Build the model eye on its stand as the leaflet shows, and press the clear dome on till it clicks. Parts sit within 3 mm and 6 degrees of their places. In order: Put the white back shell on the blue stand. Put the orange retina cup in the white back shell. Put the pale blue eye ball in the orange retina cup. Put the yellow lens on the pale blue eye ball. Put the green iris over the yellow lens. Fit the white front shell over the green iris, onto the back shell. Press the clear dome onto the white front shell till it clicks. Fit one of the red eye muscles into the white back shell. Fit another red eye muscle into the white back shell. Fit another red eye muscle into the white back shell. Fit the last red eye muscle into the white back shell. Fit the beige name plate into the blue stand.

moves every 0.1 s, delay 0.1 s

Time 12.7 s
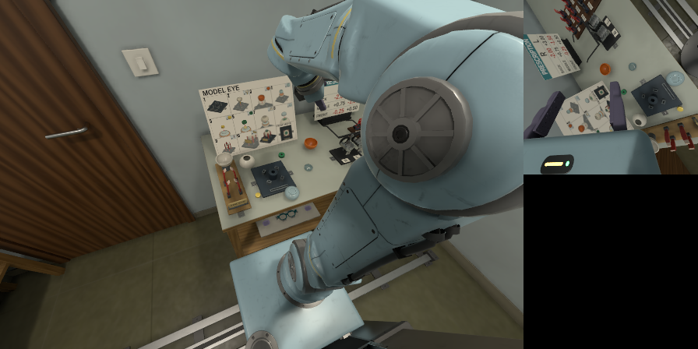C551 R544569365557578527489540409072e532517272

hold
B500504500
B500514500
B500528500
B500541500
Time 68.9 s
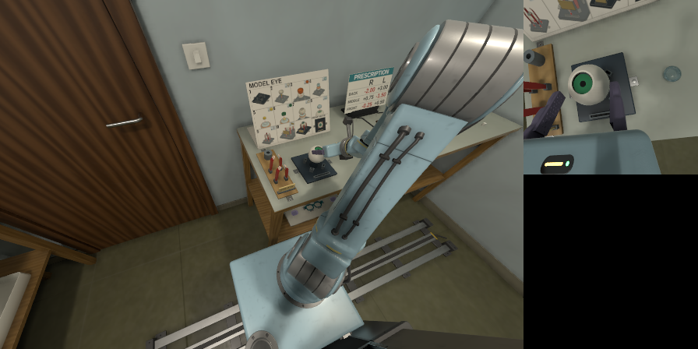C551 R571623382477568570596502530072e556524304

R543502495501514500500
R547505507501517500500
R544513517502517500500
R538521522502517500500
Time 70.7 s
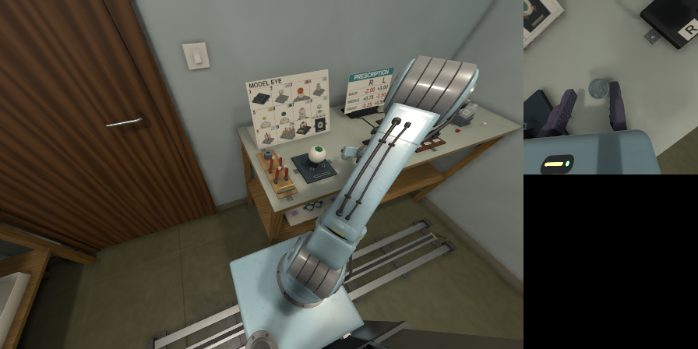C551 R606642395513565575598502482052e571539326

R499516503
R499509500
R497504501
R498500500
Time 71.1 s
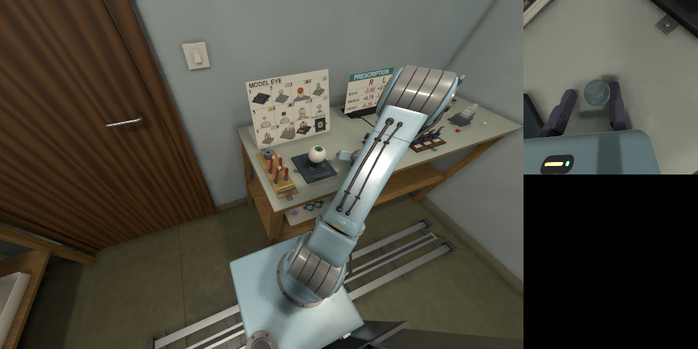C551 R605649397513565575598501482052e573544331

hold
R500500500500500500474
R500500500
hold
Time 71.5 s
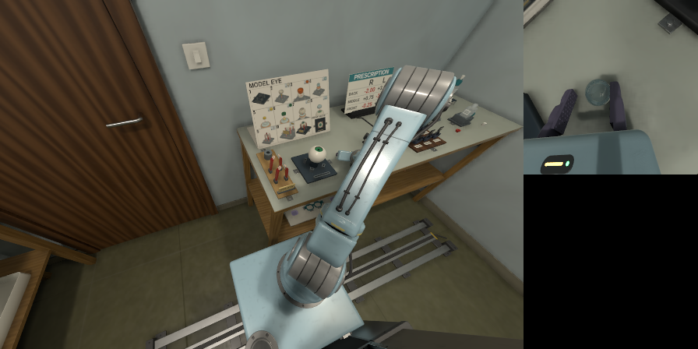C551 R605650397513565575598501482046e572544332

hold
hold
hold
hold
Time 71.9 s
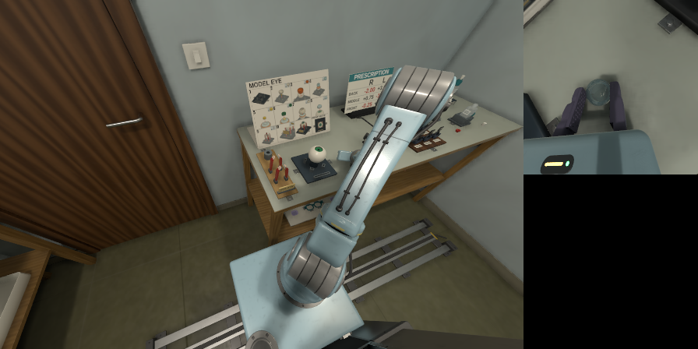C551 R605650397513565575598501482036e572544332

hold
R497485499500499500500
R493469497500498500500
R485458493500495500500
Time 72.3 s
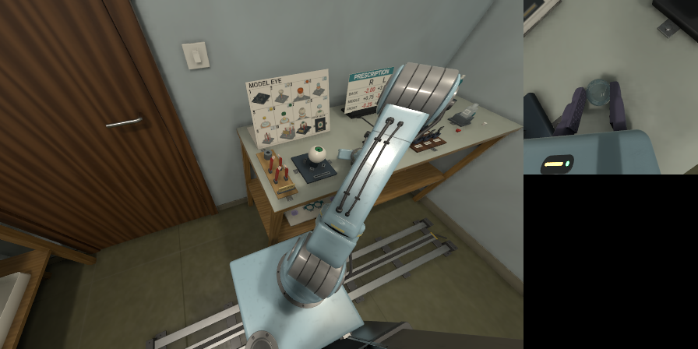C551 R604645397512565575599501483036e571542330

R479455490500492500500
R474454488500490500500
R469455487500489500500
R463466484500489500500
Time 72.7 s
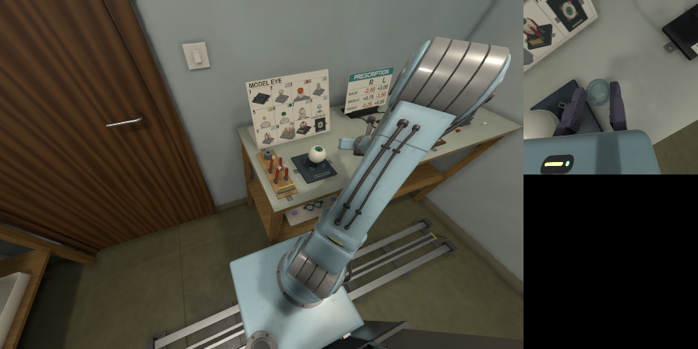C551 R594625393503564576600501495036e564530314

R457475480500489500500
R452488477500489501500
R452500478500491501500
R461506483500494500500
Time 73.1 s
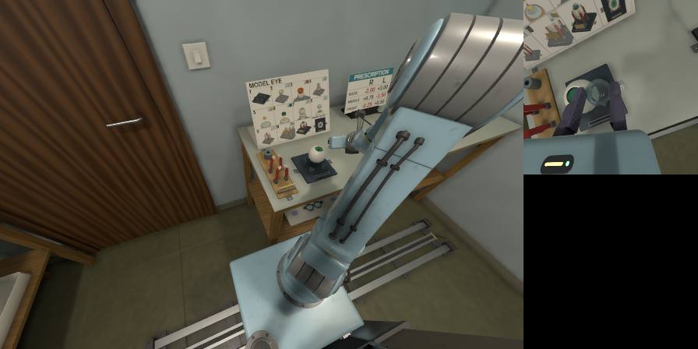C551 R572617382490564576599501512036e550521299

R471507486500496500500
R485506492
R493503497
hold
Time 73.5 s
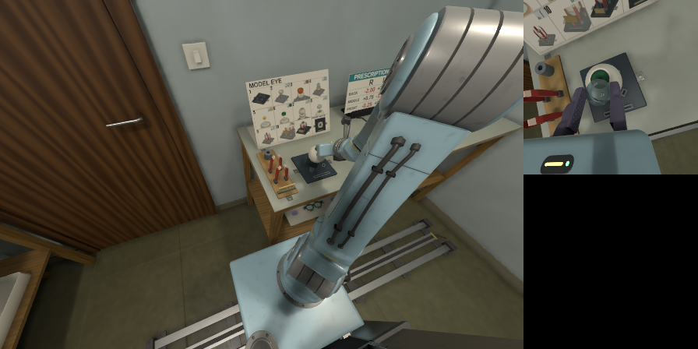C551 R564619378487564575599501516036e548520297

hold
hold
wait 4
R498503509
R497506517
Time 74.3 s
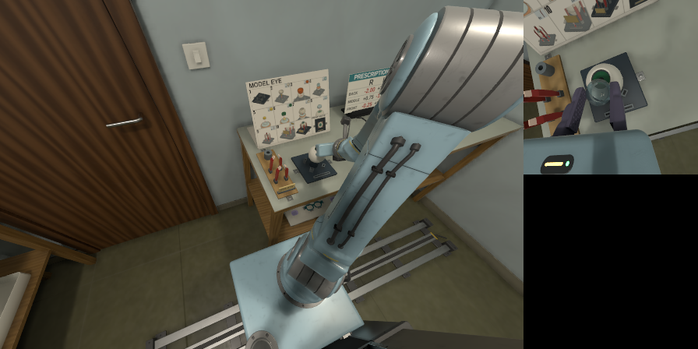C551 R564619379487564576599501516036e548520297

R497506516e508505512
R498504508
R500504503
R500505501
